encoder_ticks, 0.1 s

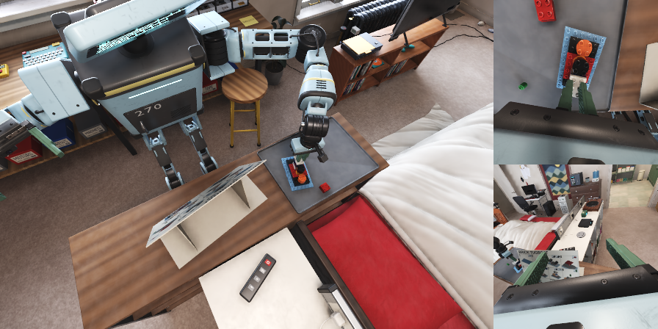R joints 57 79 20 141 -90 72 33, 387 -299 489, 86 39 -34, 42 -91 2, 110. L joints 121 66 -113 101 -89 75 18, 473 400 104, -1 0 -100, -29 -96 0, 13. Torso joints 443. Base. Camera 775 -24 896, -42 24 -87, 48 88 1
2700,2947,2272,3650,1020,2869,2423,110,3426,2795,767,3199,1035,2907,2253,13,443,0,0,2048

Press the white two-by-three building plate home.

2700,2949,2269,3649,1020,2867,2424,110,3413,2792,765,3194,1029,2894,2253,13,443,0,0,2048
